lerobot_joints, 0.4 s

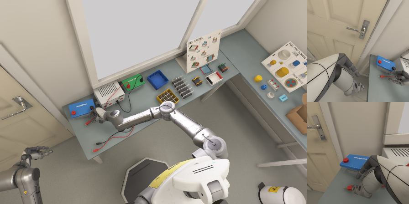R joints 57 14 -81 77 10 -43 122, 679 194 845, 5 63 -77, 100 -9 0, 10, tips 16 32 134, 16 69 135, 7 47 80, -11 43 71. L joints 9 62 10 110 79 -81 65, 567 461 1021, -2 -72 -70, -83 -38 41, 10, tips 15 -32 134, 16 -69 135, 7 -46 79, -11 -43 71. Torso joints 754. Base. Camera 238 218 2029, 25 -37 -89, -54 -82 18
{"right_j1.pos": 57.4, "right_j2.pos": 13.8, "right_j3.pos": -80.7, "right_j4.pos": 77.0, "right_j5.pos": 10.4, "right_j6.pos": -43.4, "right_j7.pos": 122.4, "right_grip.pos": 10, "right_thumb_x.pos": 15.5, "right_thumb_y.pos": 31.9, "right_thumb_z.pos": 133.9, "right_index_x.pos": 16.3, "right_index_y.pos": 69.3, "right_index_z.pos": 135.2, "right_middle_x.pos": 7.0, "right_middle_y.pos": 46.8, "right_middle_z.pos": 80.1, "right_ring_x.pos": -10.7, "right_ring_y.pos": 43.4, "right_ring_z.pos": 71.0, "left_j1.pos": 9.3, "left_j2.pos": 61.7, "left_j3.pos": 10.2, "left_j4.pos": 110.2, "left_j5.pos": 78.9, "left_j6.pos": -81.4, "left_j7.pos": 64.6, "left_grip.pos": 10, "left_thumb_x.pos": 15.4, "left_thumb_y.pos": -31.8, "left_thumb_z.pos": 134.3, "left_index_x.pos": 16.3, "left_index_y.pos": -69.3, "left_index_z.pos": 135.4, "left_middle_x.pos": 7.2, "left_middle_y.pos": -46.5, "left_middle_z.pos": 79.4, "left_ring_x.pos": -10.8, "left_ring_y.pos": -43.0, "left_ring_z.pos": 70.8, "t1.pos": 754.0, "forward.pos": 0.0, "left.pos": 0.0, "turn_left.pos": 0.0}

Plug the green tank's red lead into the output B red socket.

{"right_j1.pos": 59.4, "right_j2.pos": 8.4, "right_j3.pos": -83.4, "right_j4.pos": 70.0, "right_j5.pos": 13.9, "right_j6.pos": -46.6, "right_j7.pos": 119.3, "right_grip.pos": 10, "right_thumb_x.pos": 15.7, "right_thumb_y.pos": 31.5, "right_thumb_z.pos": 133.2, "right_index_x.pos": 15.8, "right_index_y.pos": 69.6, "right_index_z.pos": 135.6, "right_middle_x.pos": 6.7, "right_middle_y.pos": 46.9, "right_middle_z.pos": 79.8, "right_ring_x.pos": -10.7, "right_ring_y.pos": 43.3, "right_ring_z.pos": 70.4, "left_j1.pos": 9.3, "left_j2.pos": 61.7, "left_j3.pos": 10.2, "left_j4.pos": 110.2, "left_j5.pos": 79.0, "left_j6.pos": -81.4, "left_j7.pos": 64.6, "left_grip.pos": 9, "left_thumb_x.pos": 15.7, "left_thumb_y.pos": -31.8, "left_thumb_z.pos": 134.4, "left_index_x.pos": 16.2, "left_index_y.pos": -68.5, "left_index_z.pos": 135.3, "left_middle_x.pos": 7.1, "left_middle_y.pos": -46.6, "left_middle_z.pos": 79.0, "left_ring_x.pos": -10.8, "left_ring_y.pos": -43.1, "left_ring_z.pos": 70.5, "t1.pos": 753.9, "forward.pos": 0.1, "left.pos": 0.0, "turn_left.pos": 0.0}
